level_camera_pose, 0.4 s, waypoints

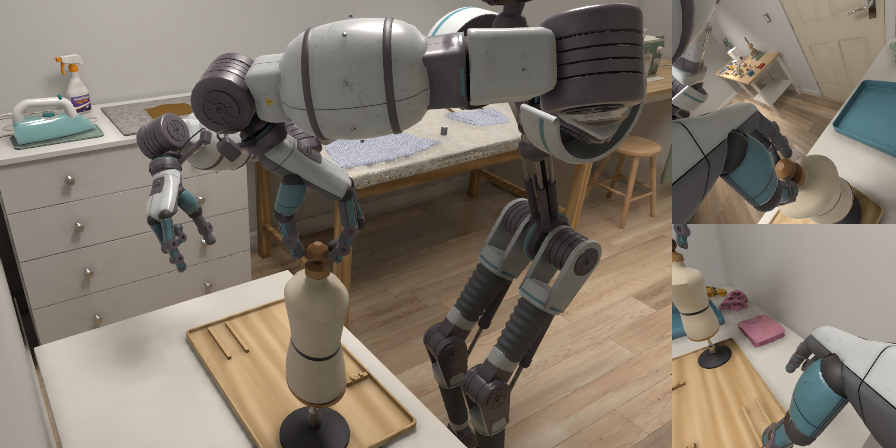R -268 627 1036, 47 87 -17, -34 0 -94, 60, tips 21 3 153, 22 112 154, 9 55 93. L -15 444 750, -1 100 1, -99 -1 -11, 35, tips 21 -30 153, 34 -85 155, 9 -85 154. Camera 833, 1 48 88, 100 -3 0
R433657509547587483466500406060t500500500i500500500m500500500 L496611437499600501401499489035t500500500i500500500m500500500

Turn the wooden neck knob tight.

R433657509547587483466499406060t499500500m500499499 L496611437499600500441500419036t500501500
